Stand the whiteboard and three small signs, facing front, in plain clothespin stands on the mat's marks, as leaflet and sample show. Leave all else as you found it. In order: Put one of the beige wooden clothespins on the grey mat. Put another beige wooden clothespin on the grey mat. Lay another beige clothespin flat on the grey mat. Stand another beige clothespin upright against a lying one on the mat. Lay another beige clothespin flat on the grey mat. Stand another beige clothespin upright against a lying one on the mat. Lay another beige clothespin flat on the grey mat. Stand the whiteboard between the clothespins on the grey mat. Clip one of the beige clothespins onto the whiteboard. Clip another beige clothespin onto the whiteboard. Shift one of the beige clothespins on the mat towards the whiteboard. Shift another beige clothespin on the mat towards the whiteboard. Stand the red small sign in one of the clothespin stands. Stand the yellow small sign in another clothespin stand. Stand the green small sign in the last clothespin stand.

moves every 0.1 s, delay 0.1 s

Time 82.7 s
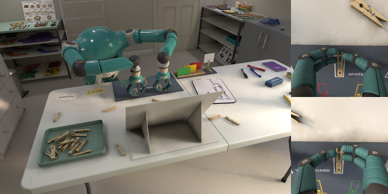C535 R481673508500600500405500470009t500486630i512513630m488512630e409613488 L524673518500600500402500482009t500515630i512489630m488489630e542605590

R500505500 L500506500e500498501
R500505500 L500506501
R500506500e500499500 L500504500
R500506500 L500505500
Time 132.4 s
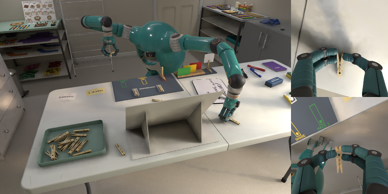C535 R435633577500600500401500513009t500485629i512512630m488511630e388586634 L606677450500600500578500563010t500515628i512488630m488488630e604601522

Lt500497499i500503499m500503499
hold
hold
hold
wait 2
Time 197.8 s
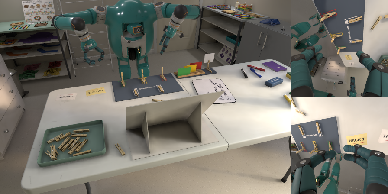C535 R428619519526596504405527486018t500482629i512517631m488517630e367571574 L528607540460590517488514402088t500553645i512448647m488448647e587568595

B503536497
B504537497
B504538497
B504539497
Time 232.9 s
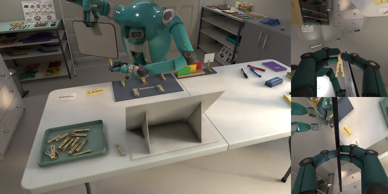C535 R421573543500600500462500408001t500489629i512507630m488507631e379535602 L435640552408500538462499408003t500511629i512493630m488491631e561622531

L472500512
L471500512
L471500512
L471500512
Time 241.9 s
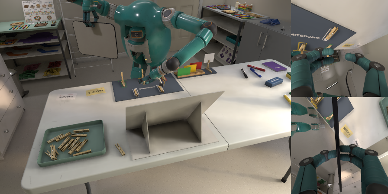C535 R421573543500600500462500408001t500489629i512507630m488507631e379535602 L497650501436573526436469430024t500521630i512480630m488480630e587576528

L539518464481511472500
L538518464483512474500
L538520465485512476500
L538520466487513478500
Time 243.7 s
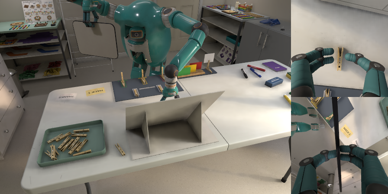C535 R421573543500600500462500408001t500489629i512507630m488507631e379535602 L530672471500600500406500466024t500521630i512480630m488480630e574578520

L499504499
L499505499499500500500
L499506499
L500506500
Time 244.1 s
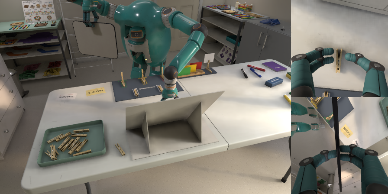C535 R421573543500600500462500408001t500489629i512507630m488507631e379535602 L530674471500600500406500466024t500521630i512480630m488480630e573580520

L500506500
L500506500
L500505500
L500505500
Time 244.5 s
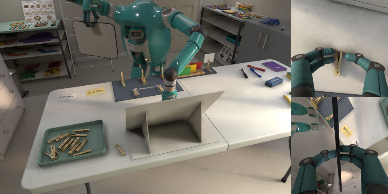C535 R421573543500600500462500408001t500489629i512507630m488507631e379535602 L529677471500600499406500466024t500521629i512480630m488480630e572581520

L500500500
Li500500501m500500501
hold
hold
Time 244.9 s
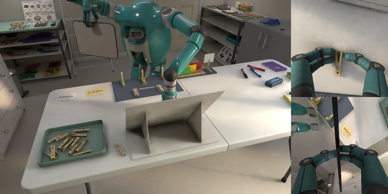C535 R421573543500600500462500408001t500489629i512507630m488507631e379535602 L529677471500600499406500466024t500521629i512480631m488480630e572581520

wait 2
Lt500496500i500504500m500504500
Lt500495500i500505500m500505500
Li500505500m500505500
Lt500497500i500505500m500505500
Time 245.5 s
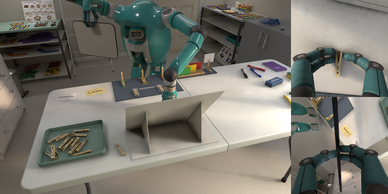C535 R421573543500600500462500408001t500489629i512507630m488507631e379535602 L530677471500600499406500466017t500517629i512484631m488484630e572581520

Lt500497500i500505500m500505500
Lt500497500i500505500m500505500
Lt500501500i500501500m500500499
Lt500499498i500501499m500501499
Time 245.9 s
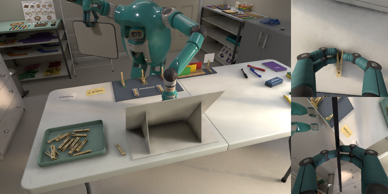C535 R421573543500600500462500408001t500489629i512507630m488507631e379535602 L529677471500600499406500466011t500515630i512487631m488487631e572581520

Lt500496497i500503498m500503498
Lt500495497i500504498m500504498
hold
Lt500495498i500505498m500505498
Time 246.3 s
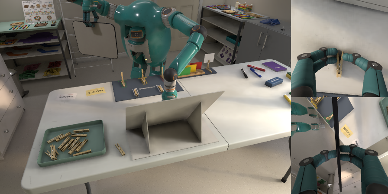C535 R421573543500600500462500408001t500489629i512507630m488507631e379535602 L529677471500600499406500466010t500515629i512488630m488488630e572581520

hold
hold
L501484500t500492496i500507497m500506497
L501466500501499501500t500488493i500510494m500510495
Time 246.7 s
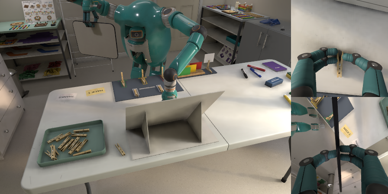C535 R421573543500600500462500408001t500489629i512507630m488507631e379535602 L529677471500600499406500466010t500515629i512488630m488488630e572581520

L501450499503494507500t500486492i500511493m500511494
L500443502506490513500t500488493i500510495m500510495
L494443510510488518500t500488492i500509495m500511494
L484451521512487520500t500487491i500509495m500512493
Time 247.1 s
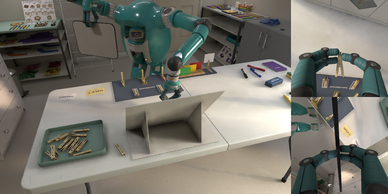C535 R421573543500600500462500408001t500489629i512507630m488507631e379535602 L529654471487599505411490456004t500512628i512492629m488490629e582570525

L473469533514487522500t500486490i500511494m500513492
L465487542517487525500
L462497546520488527500t500484489i500513493m500516491e515506510
L461499547521489528500t500483489
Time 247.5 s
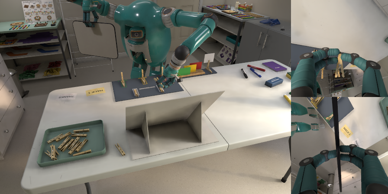C535 R421573543500600500462500408001t500489629i512507630m488507631e379535602 L516642487452586519428474436003t500511628i512492629m488490629e590569530

L460500547522490527500
L461501547523491527500
L460501548524493526500
L459501548524494524500
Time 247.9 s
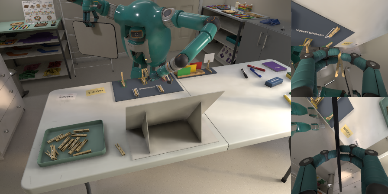C535 R421573543500600500462500408001t500489629i512507630m488507631e379535602 L498641507420551533449474418003t500511629i512492630m488490630e594578533

L459501548524495521500e495539500
L459501548523496518500
L456500545521498515500
L453499541518499512500t500485489m500515491
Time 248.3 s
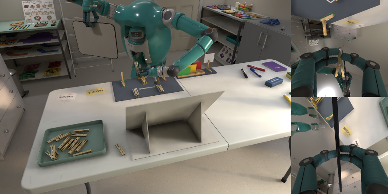C535 R421573543500600500462500408001t500489629i512507630m488507631e379535602 L479640528408513538461491408003t500511629i512492630m488490630e590597533

L449499535511499507500t500485490i500512493
L445500530t500485489
L443500527t500483488i500513492m500516490e460523489
L442500525
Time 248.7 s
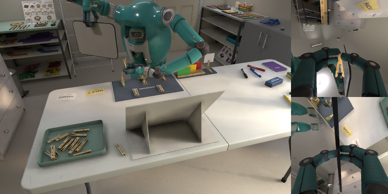C535 R421573543500600500462500408001t500489629i512507630m488507631e379535602 L456639543408499538462500408003t500511629i512492630m488490630e576611530

L441499524
L442499524
L442500525
L443500524
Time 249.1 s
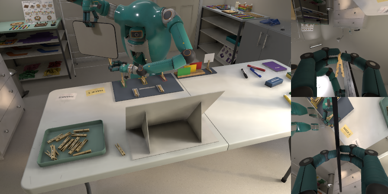C535 R421573543500600500462500408001t500489629i512507630m488507631e379535602 L434639552408499538462500408003t500511629i512492630m488490630e559618528

L448500522
L456500518
L468500513
L479500509
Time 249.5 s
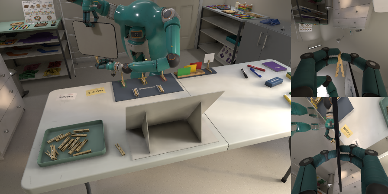C535 R421573543500600500462500408001t500489629i512507630m488507631e379535602 L409639562408500539461500408003t500511629i512492630m488490630e534624530

L490500504t500484488
Lt500488491i500510494m500513492
Lt500488492i500509495m500512493
hold
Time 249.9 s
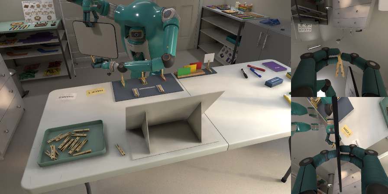C535 R421573543500600500462500408001t500489629i512507630m488507631e379535602 L405639564408500538462500408003t500511629i512492630m488490630e532625531

hold
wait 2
L498501495
L496501490499500501500
L494501487498500501500
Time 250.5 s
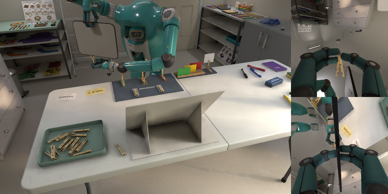C535 R421573543500600500462500408001t500489629i512507630m488507631e379535602 L404639562408500538462499408003t500511629i512492630m488490630e531624531

L493501485497500501500
L493502485497500501500
L494502486497500501500
L496501490
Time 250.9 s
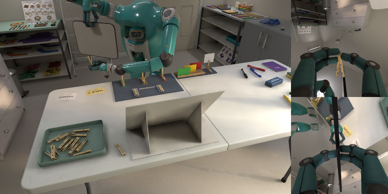C535 R421573543500600500462500408001t500489629i512507630m488507631e379535602 L401640555408500538462494408003t500511629i512492630m488490630e528622530

L498500493499500501500
L499501497
hold
hold
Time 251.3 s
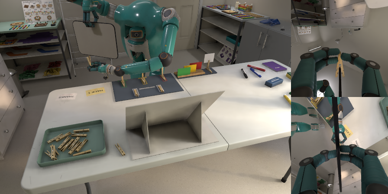C535 R421573543500600500462500408001t500489629i512507630m488507631e379535602 L401640554408499538462493408003t500511629i512492630m488490630e527622530

L500500500
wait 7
L500496500
L500492500
L500490500500499499500
L500489500
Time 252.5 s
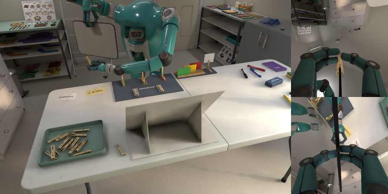C535 R421573543500600500462500408001t500489629i512507630m488507631e379535602 L401638554407500538462494408003t500511629i512492630m488490630e528621529

L500489500
L500490500
L500492500
L500495500
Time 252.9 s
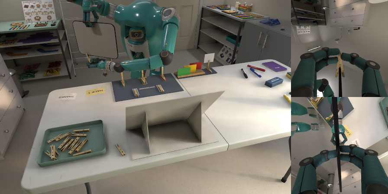C535 R421573543500600500462500408001t500489629i512507630m488507631e379535602 L401633554407500537463494407003t500511629i512492630m488490630e528618527

L500498500
Lt500491494i500507496m500510494
Lt500497498i500502499m500504498
Lt500501500i500499500m500499500
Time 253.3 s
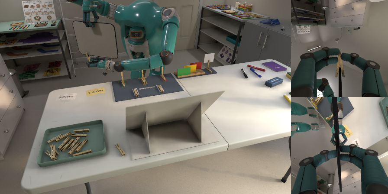C535 R421573543500600500462500408001t500489629i512507630m488507631e379535602 L401633554407500537463494407004t500512629i512492631m488490630e528618527

Lt500502500i500498500m500498500
Lt500502499i500498499m500497499
Lt500503499i500497499m500496499
Lt500509501i500489500m500491500
Lt500507500i500491500m500493501
